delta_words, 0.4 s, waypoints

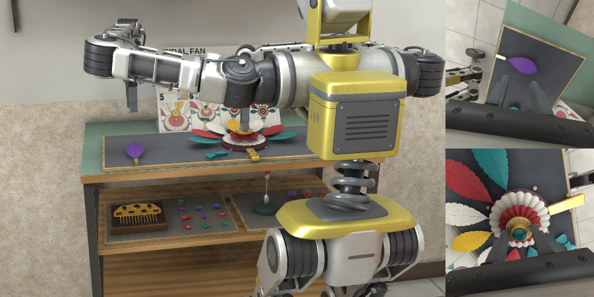R 71 483 1579, 0 100 0, 6 0 -100, 42. L -251 398 1469, 0 100 1, -32 -1 95, 40. Base. Camera 561, 0 34 94, 100 -1 0

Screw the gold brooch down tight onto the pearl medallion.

R right 0 ccw 44 L right 0 cw 1 B500500500
